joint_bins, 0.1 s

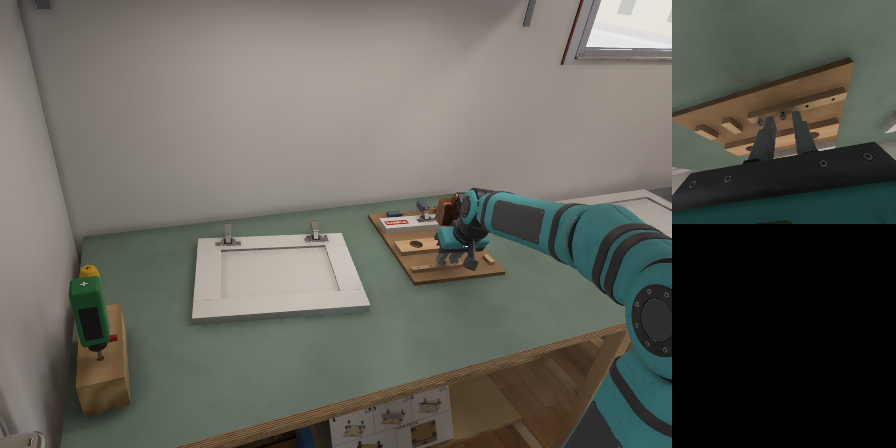R joints 23 -9 122 5 40 -11, 599 -210 869, 45 -12 -89, 26 97 0, 24. Base. Camera -115 524 1512, 75 -43 -50, -45 -89 8

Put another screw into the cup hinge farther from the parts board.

128 128 128 128 127 128 55 128 128 128
